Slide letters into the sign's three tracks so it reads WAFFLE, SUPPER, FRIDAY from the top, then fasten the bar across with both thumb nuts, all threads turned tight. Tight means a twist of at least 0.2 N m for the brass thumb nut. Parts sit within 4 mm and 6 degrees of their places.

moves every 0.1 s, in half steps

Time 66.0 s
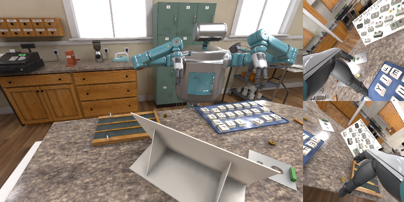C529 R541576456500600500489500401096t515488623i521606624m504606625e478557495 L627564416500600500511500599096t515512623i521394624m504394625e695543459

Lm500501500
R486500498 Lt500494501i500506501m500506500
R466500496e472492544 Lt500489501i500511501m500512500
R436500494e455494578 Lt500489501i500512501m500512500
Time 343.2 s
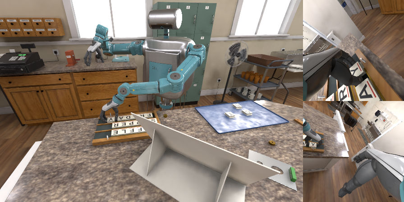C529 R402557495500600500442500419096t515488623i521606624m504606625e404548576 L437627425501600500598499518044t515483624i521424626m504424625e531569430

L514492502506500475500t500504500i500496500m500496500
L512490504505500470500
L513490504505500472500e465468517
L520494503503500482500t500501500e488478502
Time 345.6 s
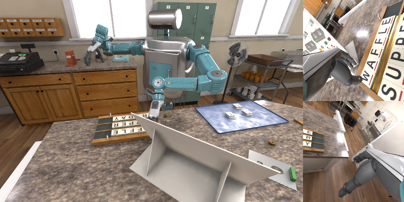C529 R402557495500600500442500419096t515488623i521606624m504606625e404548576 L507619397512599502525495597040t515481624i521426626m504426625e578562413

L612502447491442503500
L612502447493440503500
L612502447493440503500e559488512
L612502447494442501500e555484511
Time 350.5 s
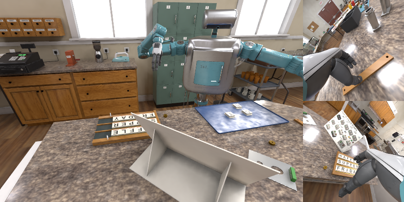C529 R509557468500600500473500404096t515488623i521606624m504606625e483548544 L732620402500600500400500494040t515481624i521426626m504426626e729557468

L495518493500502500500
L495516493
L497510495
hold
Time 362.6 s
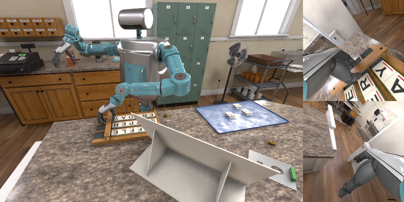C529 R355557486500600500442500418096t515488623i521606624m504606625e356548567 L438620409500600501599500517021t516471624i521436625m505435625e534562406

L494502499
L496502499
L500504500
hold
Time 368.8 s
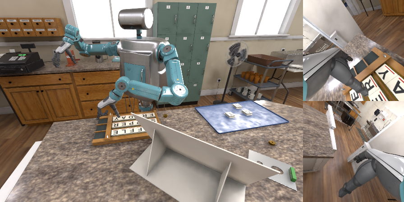C529 R355557486500600500442500418096t515488623i521606624m504606625e356548567 L438612409500600501599500517070t515512623i515398625m506456574e532580413

L500500500498500500500e480552533
Le486534524
hold
hold
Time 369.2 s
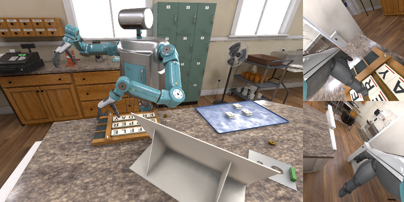C529 R355557486500600500442500418096t515488623i521606624m504606625e356547567 L438612409500600501599500517070t515512623i515398625m506456574e530587418

L502500498500498500500t500499500i499500500
L511492494500486500500t500494501i500505500
L524482488500472500500t500489501i500511500
L546470477500454500500t500485501i501511500
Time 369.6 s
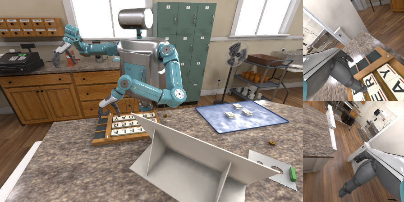C529 R355557486500600500442500418096t515488623i521606624m504606625e357548567 L442610407500600501595500531057t515504624i515408625m506456574e531587418

L566458466500440498500t500487501i500511500
L579446460500438498500t500487500i500512500
L590440458500444500500t500488500i500511500
L596438457500450500500t500490500i500511500
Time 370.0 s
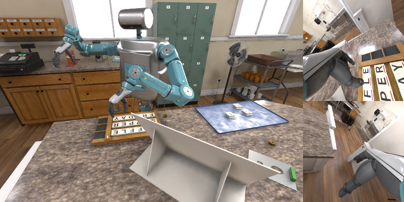C529 R355557486500600500442500418096t515488623i521606624m504606625e357547567 L459598398499600501573500568034t515488625i515422626m506456574e541584417

L598436457500454498500t500490500i500505500
L600436458500458498500t500491500i500505500
L602440460500460498500t500498499i500506499
L608456461500462498500t501487497i502519496m500500498e582440505
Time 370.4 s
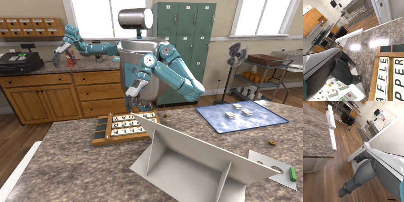C529 R355557486500600500442500418096t515488623i521606624m504606625e357547567 L481585389499600500548500588021t515479624i516430625m506456574e553576416

L614474462500462498500t500498500i500501500m500501500e598434518
L619492465500462498500t500490499i500507499m500500499e601440537
L619504467502464498500t499504501i498492502m500500501e595452552
L606512473500468498500i499495501e574472555
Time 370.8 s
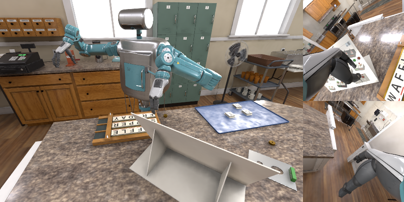C529 R355557486500600500442500418096t515488623i521606624m504606625e356548567 L506584381499600501523499597014t515474624i515433625m506457574e575563423

L593518479498472498500e545508550
L591524478500474500500i500498500e530542554
L603530478500472500500e521562560
L617532481500470498500
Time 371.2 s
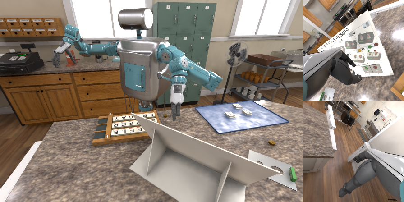C529 R355557486500600500442500418096t515488623i521606624m504606625e356548567 L527589376499600500503500600019t515477624i515430625m506456574e583570435

L624536484500468498500
L624536486500468498500
L621536490501470496500
L621536492501472496500
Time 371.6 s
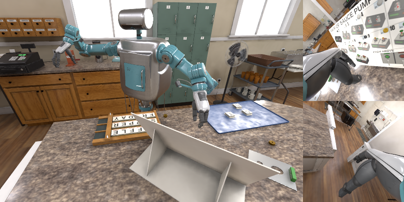C529 R355557486500600500442500418096t515488623i521606624m504606625e356548567 L553596373499600500480500598019t515477624i515430625m506456574e585581449

L623538494500472498500
L622538498500472500500e504518547
L621538502500472498500
L621538506500472498500
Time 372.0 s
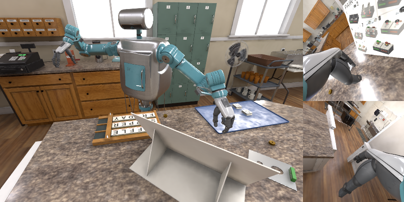C529 R355557486500600500442500418096t515488623i521606624m504606625e356548567 L576602372499600500463500593019t515477624i515430625m506456574e586585458

L620538508500474498500
L620536510500476498500
L621536514500476498500
L621538516500476500500
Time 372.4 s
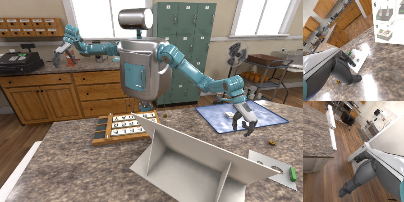C529 R355557486500600500442500418096t515488623i521606624m504606625e356548567 L606610374500600500445500583019t515477624i515430625m506456574e587586463

L619538517500476500500
L618538521500476498500e508490503
L618536523500476498500
L617536527500478498500
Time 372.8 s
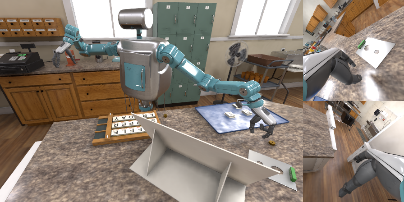C529 R355557486500600500442500418096t515488623i521606624m504606625e357548567 L632617379499600500431500572019t515477624i515430625m506456574e588584463

L617538529500478498500
L605534527500480498500
L579528523500486500500
L550520516500490498500
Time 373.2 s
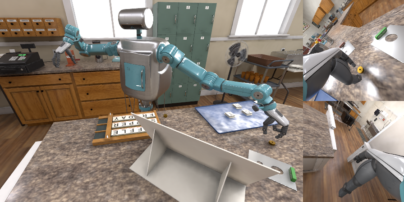C529 R355557486500600500442500418096t515488623i521606624m504606625e356548567 L652622384499600500422499563019t515477624i515430625m506456574e590579458

L521512508
hold
L500504500500500500500
hold
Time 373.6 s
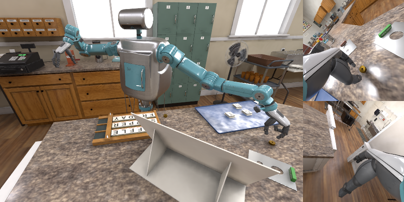C529 R355557486500600500442500418096t515488623i521606624m504606625e356548567 L653623384500600500421500562019t515477624i515430625m506456574e590578457

hold
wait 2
L500508488
L504514478
L503516480
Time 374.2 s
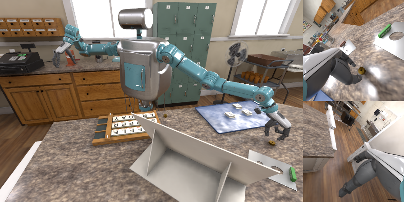C529 R355557487500600500442500418096t515488623i521606624m504606625e356548567 L654625382500600500421500562019t515477624i515430625m506456574e590577454

L502518488
L499524494
L500526498
L500518500e506494503
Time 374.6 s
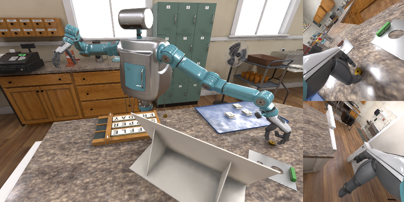C529 R355557486500600500442500418096t515488623i521606624m504606625e356548567 L654630380500600500421500562019t515477624i515430625m506456574e589577451

L500508500e514484510
Le516478511
Lt500499500i500501500e515478509
L500502500t500495500i500505500
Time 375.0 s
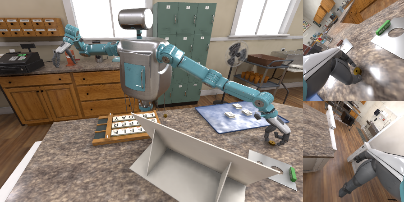C529 R355557486500600500442500418096t515488623i521606624m504606625e356548567 L654631380500600500421500562019t515477624i515430625m506456574e592573453

L500510500
Lt500496500i500505500
L500504500t500496500i500504500
Lt500499500i500502500
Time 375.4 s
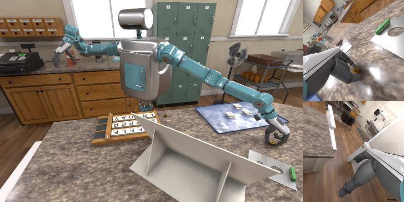C529 R355557486500600500442500418096t515488623i521606624m504606625e356548567 L654632380500600500421500562013t515473624i515434626m506456574e592573453

Lt501485496i502515495m500500498
L500494502t503474490i505527489m500500497
L500480500t503473490i504526489m500500497
L496460499500502500500i498526488m500500497
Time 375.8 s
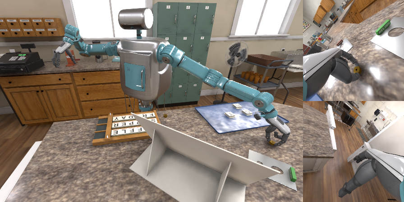C529 R355557486500600500442500418096t515488623i521606624m504606625e356548567 L654630380500600500421500562003t510467622i532442624m506456571e592572453

L490448498500504500500t511470487i490527485m500500497
L462456496500510500500t516471486i492531482m500500497e514496537
L425470490500520500500t518472487i498531483m500500497
L396486489500524500500t518473489i501525488m500500497
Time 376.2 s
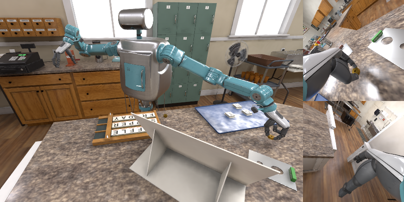C529 R355557486500600500442500418096t515488623i521606624m504606625e356548567 L645621379501600500427500568008t511470624i517439625m506456568e595572461

L382494489500522502500t513478493i501517494m500500497
L376498490502520502500t505484495i499512496m500500497
L374498491502518502500t501487496i498510496
L373498495500514502500t497491498i501508498m500499498e495514519
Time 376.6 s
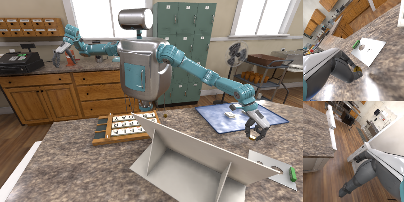C529 R355557486500600500442500418096t515488623i521606624m504606625e356548567 L620620377501600500437500578009t522470624i515437625m506456564e594577469

L373498497500514502500i501509497
L372498499502514502500t498487496i502513496
L372498501502512502500t499485495i502515495
L374498504500512502500t500482495i503517495
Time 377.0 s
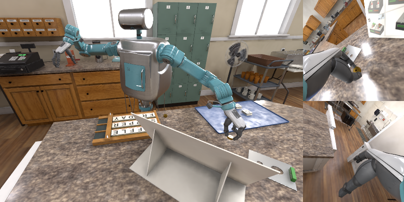C529 R355557486500600500442500418096t515488623i521606624m504606625e356548567 L593620378501600500445500584009t519470624i515437625m506455563e592580470

L375496508500512502500t500481494i503519494e492508485
L374496512500512502500e494502475
L374496514500512502500t499483495i503518494
L376498516502510500500t499485495i503516494
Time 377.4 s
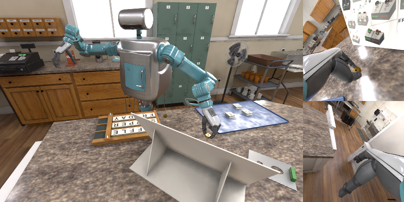C529 R355557487500600500442500418096t515488623i521606624m504606625e356548567 L569619380500600499452501587009t519470624i515437625m506455563e590582466

L377496518502510500500t499486496i503515495e489496445
L377496520500510502500t499487496e490486438
L378496525500510502500t500486496e481490430
L380496529502510502500
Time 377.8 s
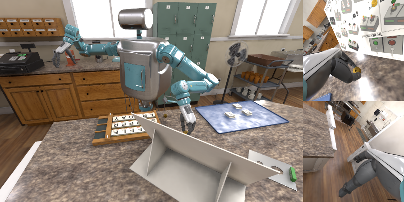C529 R355557486500600500442500418096t515488623i521606624m504606625e356548567 L539618386501600499459501591009t516470624i516437625m506455563e587580452

L379496531502510500500t501485496
L381496533502508500500
L381496535502508502500
L395498533502508502500
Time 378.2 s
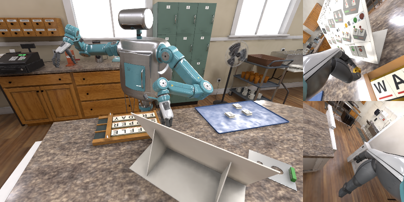C529 R355557486500600500442500418096t515488623i521606624m504606625e356548567 L517618392501600500464501593010t516470624i516437625m506455563e572588438

L414498528500508502500e442500446
L429498525500506502500e467444418
L437498524502506500500e466420409
L437500526e453424417
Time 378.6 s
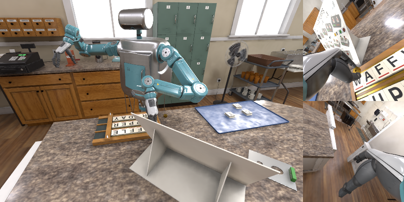C529 R355557486500600500442500418096t515488623i521606624m504606625e356548567 L497617399500600499469501595010t516470624i516437625m506455563e561581423

L435498528502504502500e441430427
L432498529502504502500e427442439
L417498539502506500500e400446443
L399498548502506500500e370448452
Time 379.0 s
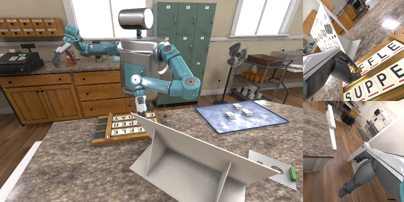C529 R355557486500600500442500418096t515488623i521606624m504606625e356548567 L481617406500600500472500596010t516470624i516437625m506455563e544569409

L392496553502508500500e361454469
L391496557502508500500e364466488
L393496561502508500500e363472506
L392496563500508500500e363462518
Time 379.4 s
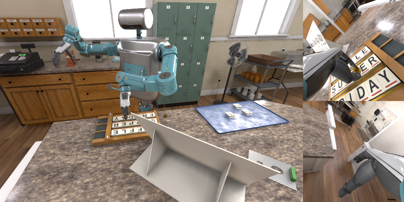C529 R355557486500600500442500418096t515488623i521606624m504606625e356548567 L458616419500600500477500597010t516470624i516437625m506455563e514561406

L392496563500508500500e366446529
L396496564500506500500e374438540
L418498553502504500500e404460543
L443498539502504502500e442484533
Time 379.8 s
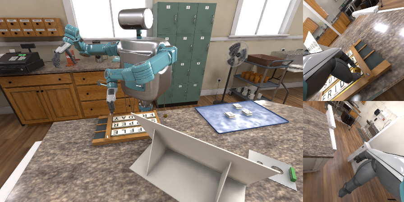C529 R355557487500600500442500418096t515488623i521606624m504606625e356548567 L437616432501600500482500598010t516470624i516437625m506455563e487550415

L470500521
L489500506
hold
hold
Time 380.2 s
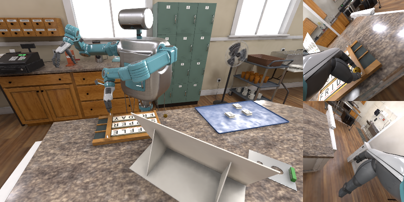C529 R355557486500600500442500418096t515488623i521606624m504606625e356548567 L433616435500600500483500598010t516470624i516437625m506455563e484550417

hold
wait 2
L500502500
L498506500
L498510500
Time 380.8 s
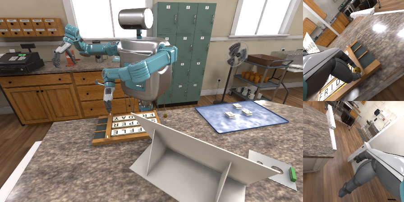C529 R355557486500600500442500418096t515488623i521606624m504606625e356548567 L433617435500600500483500599010t516470624i516437625m506455563e484550417

L500512500
L500510500
L500508500
L500508500
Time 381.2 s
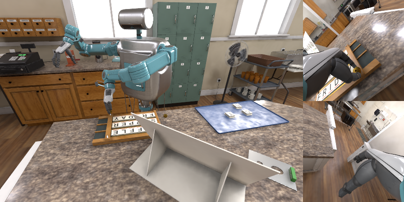C529 R355557486500600500442500418096t515488623i521606624m504606625e356548567 L433619435500600500483500599010t516470624i516437625m506455563e484552417

L500508500
hold
hold
hold
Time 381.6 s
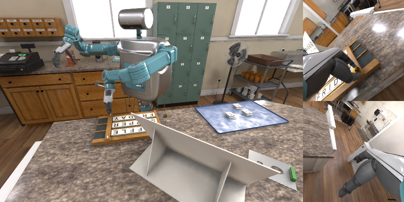C529 R355557486500600500442500418096t515488623i521606624m504606625e356548567 L433619435500600500483500598009t516470624i516437625m506455563e484552418

L500504498
L501502496
L499502496
L498502500
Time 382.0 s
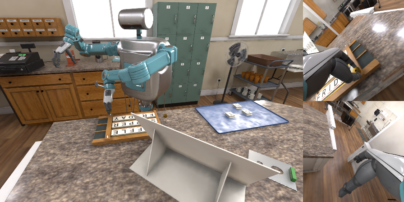C529 R355557487500600500442500418096t515488623i521606624m504606625e356548567 L432619434500600500483500599010t516471624i516437625m506455563e484552418

L498502502
L499502504
L501502504
L503504505
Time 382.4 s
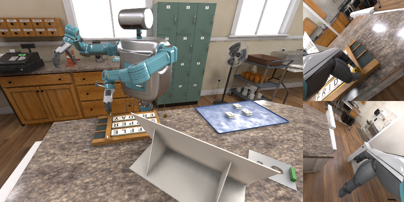C529 R355557486500600500442500418096t515488623i521606624m504606625e356548567 L432619435500600500483500598009t516470624i516437625m506455563e483552418

L506504503
hold
L502500498
L503500496
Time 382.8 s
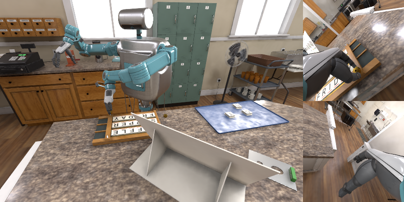C529 R355557486500600500442500418096t515488623i521606624m504606625e356548567 L433620435500600500483500599009t515470624i516437625m506455563e484552417

L501500496
L497500495
L494500497
hold
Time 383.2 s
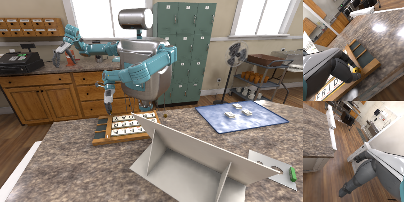C529 R355557487500600500442500418096t515488623i521606624m504606625e356548567 L433620434500600500483500599010t515471624i516437625m506455563e484552417

L498502500
L500502502
hold
hold
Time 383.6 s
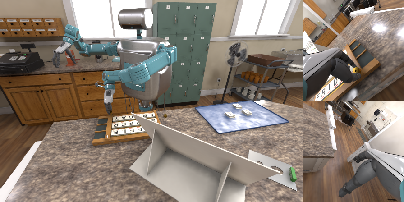C529 R355557486500600500442500418096t515488623i521606624m504606625e356548567 L433620435500600500483500598010t515471624i516437625m506455563e484553418

L502504502t502487496i501513496
L502508502t502488497i500511497
L500508502t502489497i501510497
L500506500500502500500t501490497i501509497
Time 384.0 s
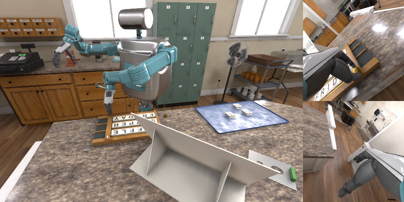C529 R355557486500600500442500418096t515488623i521606624m504606625e356548567 L433621435500600500483500599010t516471624i515436625m506455563e484553418

L502504502500516500500t501492498i501508498
L502502502500534500500
L500502500500562500500t501491498i502511498e528468476
L500502500500588500500i502512497
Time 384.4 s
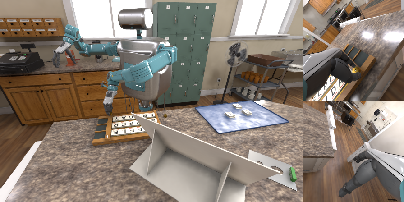C529 R355557486500600500442500418096t515488623i521606624m504606625e356548567 L433622435500600500517500598010t516470624i515436626m506455563e487550415

L500502500500600498500t500491498i502511497
L500502500500602498500t500492498i501509498e569460465
L500502500502602500500t500493498i501507498e572456469
L502502500502600500500t499494498i501506498m500500501
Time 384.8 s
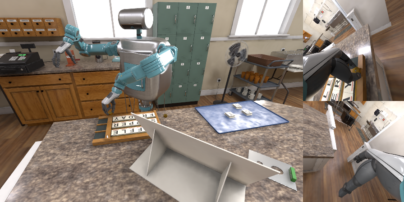C529 R355557486500600500442500418096t515488623i521606624m504606625e357547567 L433622435500600500574500567010t516471624i515436626m506455563e500541408

L502502500502600500500t499495499e562458482
L500502500502602500500t499494498i501508498m500500502
L500502500502598500500t500490497i502512497m500500501e501430508
L500502500502592500500t501485496i503516496
